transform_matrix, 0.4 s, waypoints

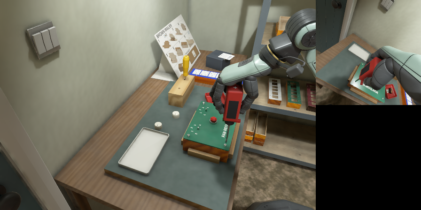R 136 406 252, -4 2 -100, 50 86 0, 34, tips 11 28 147, 31 79 150, 9 83 149, -13 51 68. Base. Camera -341 648 649, 80 -5 -60, -10 -99 -6
matrix: -0.863 0.504 -0.040 0.136 0.504 0.864 0.022 0.406 0.045 -0.001 -0.999 0.252; gripper: 0.034; thumb: 0.011 0.028 0.147; index: 0.031 0.079 0.150; middle: 0.009 0.083 0.149; ring: -0.013 0.051 0.068
base: 0.000 0.000 0.000

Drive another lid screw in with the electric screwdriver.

matrix: -0.863 0.504 -0.041 0.135 0.503 0.864 0.024 0.405 0.047 0.000 -0.999 0.246; gripper: 0.019; thumb: 0.021 0.082 0.123; index: 0.027 0.052 0.139; middle: 0.007 0.057 0.138
